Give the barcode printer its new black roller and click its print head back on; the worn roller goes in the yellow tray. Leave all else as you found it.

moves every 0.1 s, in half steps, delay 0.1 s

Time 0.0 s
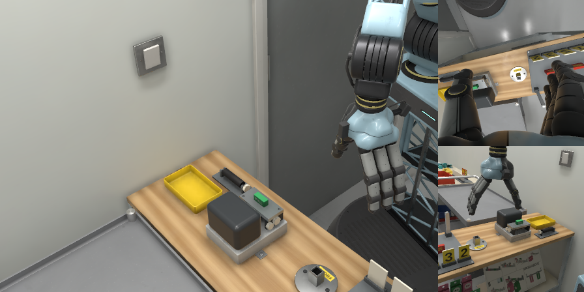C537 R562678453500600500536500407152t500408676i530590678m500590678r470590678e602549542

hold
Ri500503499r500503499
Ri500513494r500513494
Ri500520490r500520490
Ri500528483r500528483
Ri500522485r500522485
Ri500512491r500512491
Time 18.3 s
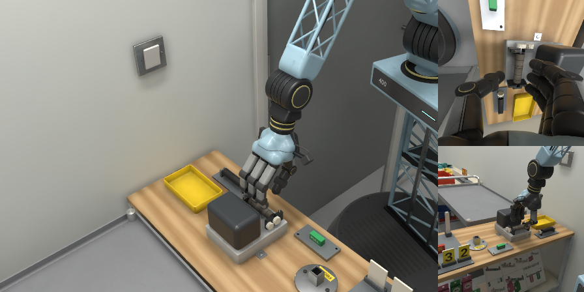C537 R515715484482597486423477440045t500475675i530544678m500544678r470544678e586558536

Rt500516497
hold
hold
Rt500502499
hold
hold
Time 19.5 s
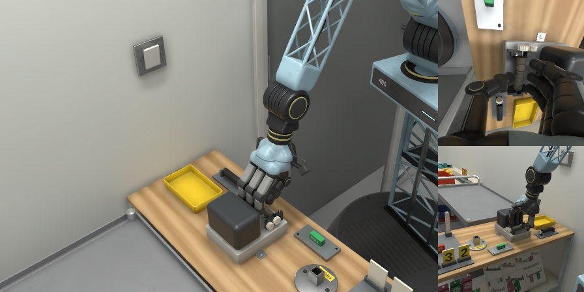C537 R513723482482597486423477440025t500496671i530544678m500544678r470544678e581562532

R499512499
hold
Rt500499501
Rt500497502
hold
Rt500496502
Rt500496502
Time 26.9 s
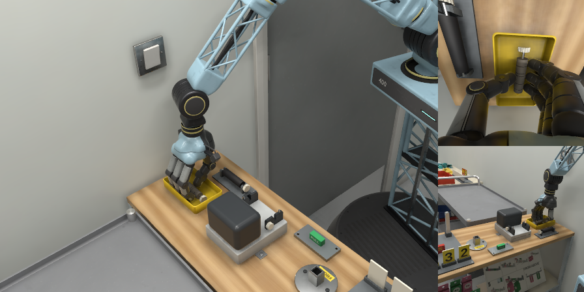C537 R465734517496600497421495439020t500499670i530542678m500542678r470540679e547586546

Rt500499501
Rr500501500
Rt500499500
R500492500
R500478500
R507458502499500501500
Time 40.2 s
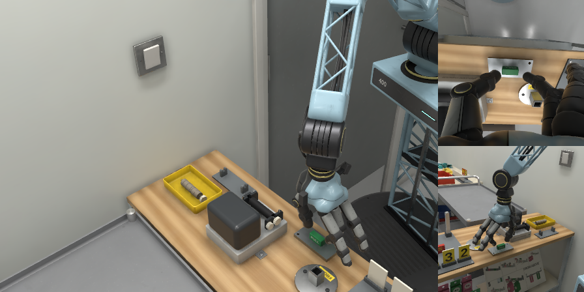C537 R542727459501600500561499421049t500464676i530616664m500536679r470616664e573570527

R499510501
R500510500r500503497
R500510500r500503497
R500512500r500503497
R499512501r500503497
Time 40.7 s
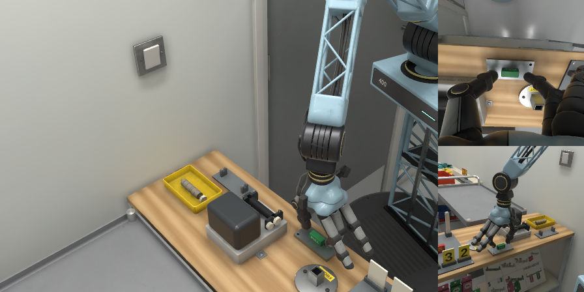C537 R542729459501600500561499421054t500461676i530625657m500537678r470619662e572571526

R500510500r500506494
R500510500
R500510500
R500508503
hold
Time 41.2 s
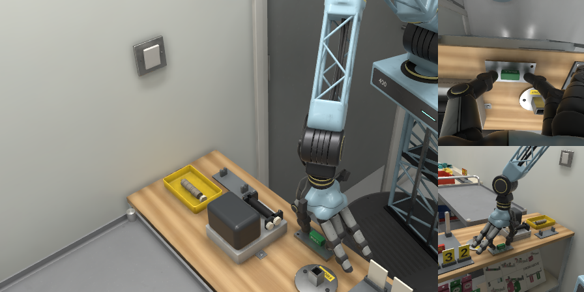C537 R542732459501600500561499421054t500460676i530625657m500537678r470619662e571573525

hold
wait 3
Rt500504500m500497500
Rt500507500m500493500
Rt500511500m500490500
Rt500511500m500489500
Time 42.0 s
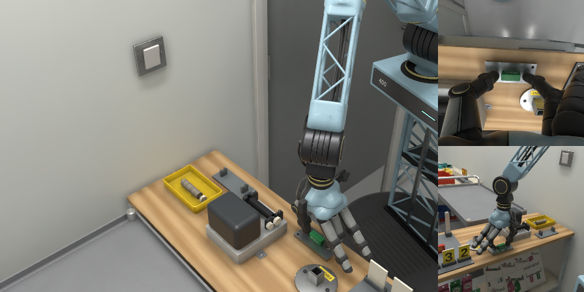C537 R542732459501600500561499421046t500464676i530625657m500533678r470619662e571573525

Rt500504499i500499501m500496499r500505495
Rt500506498i500496503m500493498r500503498
Rt500508497i500492507m500488496r500498501
Ri500492506r500495504
R500494500t500509498i500492506m500487497r500492506
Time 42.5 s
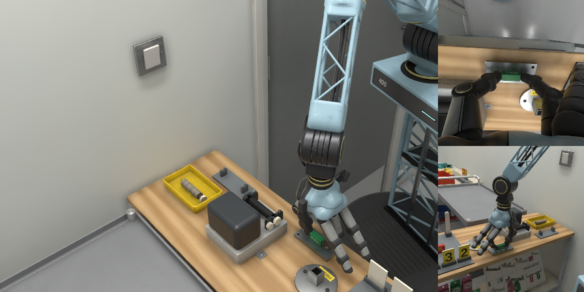C537 R542733459501600500561499421036t500469676i530620661m500528678r470618663e571573525

R500484500i500492506r500492506
R499464501i500492505r500492505
R496446501i500492505m500487496r500494504
R487428506i500492505r500494503
R477414513i500492505r500494503
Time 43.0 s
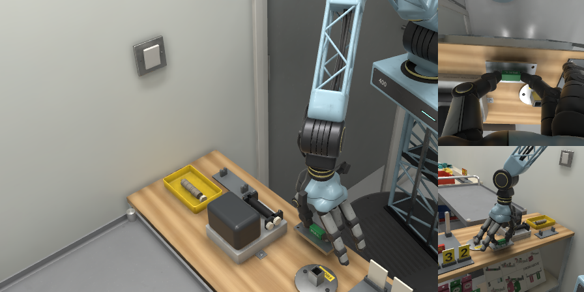C537 R542725459500600499561499421035t500470676i530607670m500528678r470607670e573570528

R457416524i500492504r500495503
R438432536r500494503
R422458545
R411480550i500496502
R410498553500500500500r500497501
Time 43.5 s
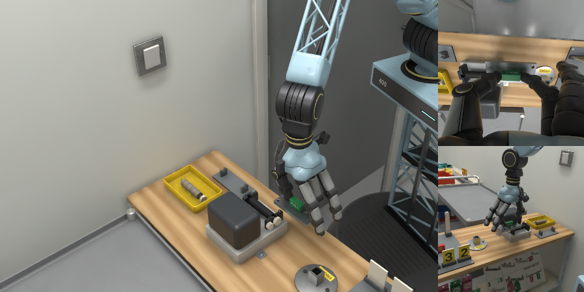C537 R528708468501600499561499421035t500470676i530598675m500528678r470598675e575563540

R415508549
R430510541r500497501
R446506529
R468504518
R484502509
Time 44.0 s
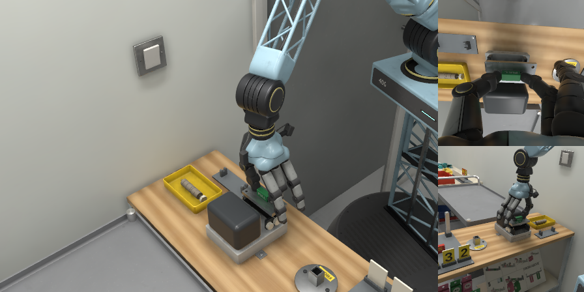C537 R510710478501600499562499421035t500470676i530595677m500528678r470595676e567567546

R497500503
hold
hold
hold
R500508500
R500516500500500497500
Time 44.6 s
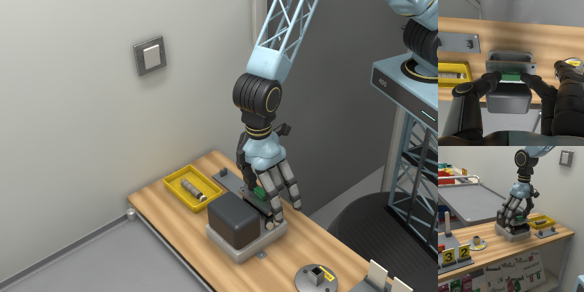C537 R509710478501600499561499421035t500470676i530595677m500528678r470595676e566567546

R500520503
R500516503
R501514501
R500512500
hold
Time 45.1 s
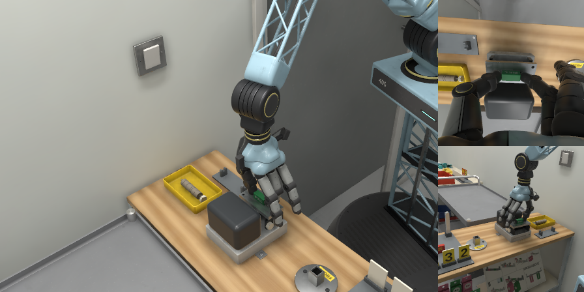C537 R509714479502600499561498421035t500470676i530595677m500528678r470595676e564570546

hold
hold
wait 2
R500504500
R500510500
R500514500
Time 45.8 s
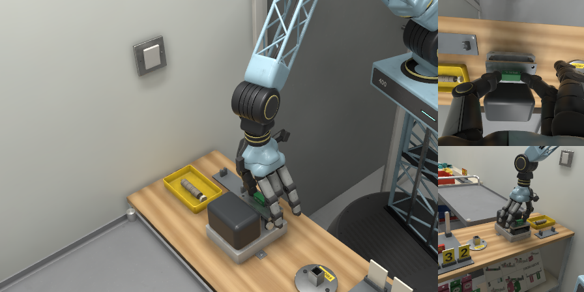C537 R509715479502600500561499421035t500470676i530595677m500528678r470595676e563570545

R500516500
R501520499
R501524499
R501524499
R500522500
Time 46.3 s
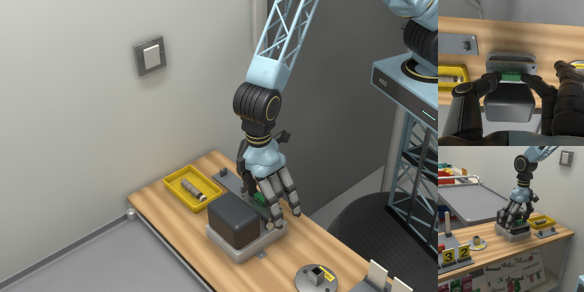C537 R509715479500600500561500421035t500470675i530595677m500528677r470595676e563570544

R500516500
R500508500
R500498500
R500492500
R500492500
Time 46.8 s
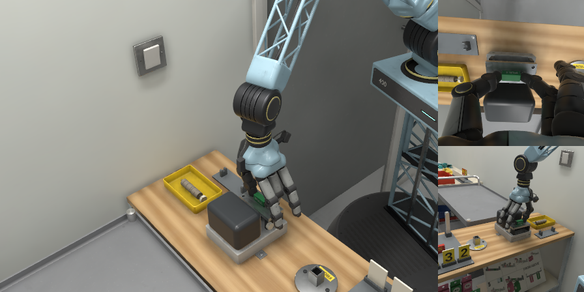C537 R509715479501600500561500421035t500470675i530595677m500528677r470595676e564570545

R500492500
hold
hold
R500490500t500507498m500490497
R500486500t500502499m500497499
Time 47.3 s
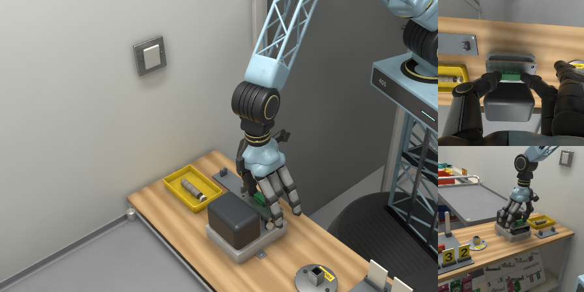C537 R509715479502600500561499421035t500469676i530595677m500528678r470595676e563570546

R500480500t500499500m500501500
R500476500
R500462500t500499500m500501500
R500444500t500496500i500511494m500504500r500511494
R501428501t500493500i500517491m500507500r500517491
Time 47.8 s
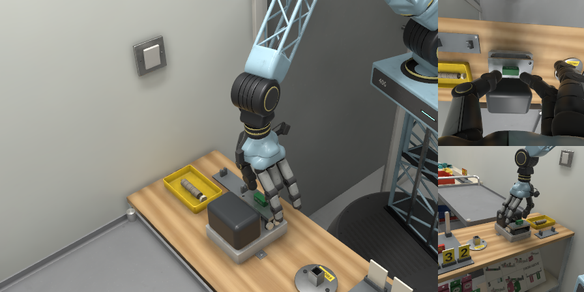C537 R509709479502600499561498421037t500469676i530595677m500529678r470595676e566568547

R501424501t500490500i500519489m500510500r500517491
R499436501t500489500i500516489m500511500r500515490
R499452501t500488500i500512491m500512500r500514490
R500474500t500488500i500509492m500512500r500511491
Rt500488500i500506495m500512500
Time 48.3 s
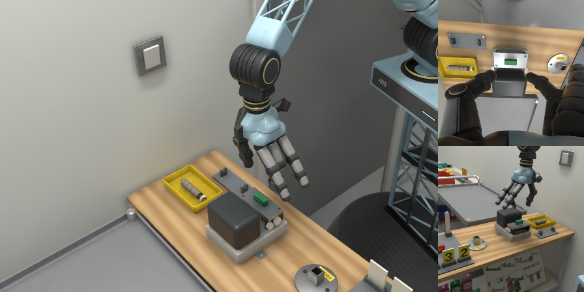C537 R509693479501600499561498421062t500457676i530618662m500542678r470617663e573561551

Rt500490500m500509500
Ri500505496
Ri500502498r500501499
hold
Ri500502498
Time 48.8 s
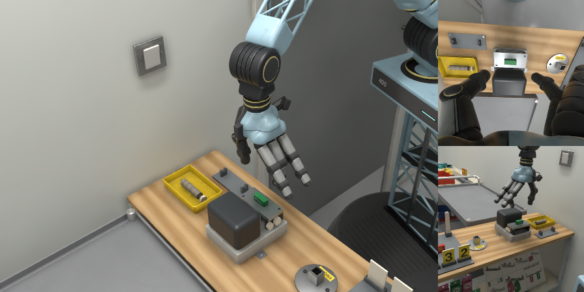C537 R509692479502600499561498421087t500444676i530623658m500554678r470624657e573561551

hold
hold
hold
hold
hold
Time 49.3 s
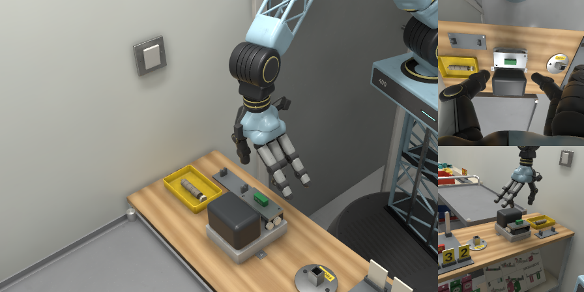C537 R509692479502600499561498421087t500444676i530623659m500554678r470625657e573561551

hold
hold
hold
hold
hold
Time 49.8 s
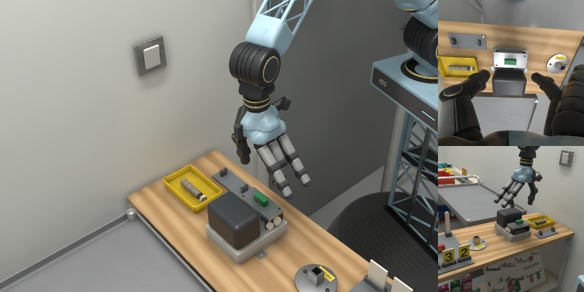C537 R509692479502600499561498421087t500444676i530623659m500554678r470625657e573561551

done
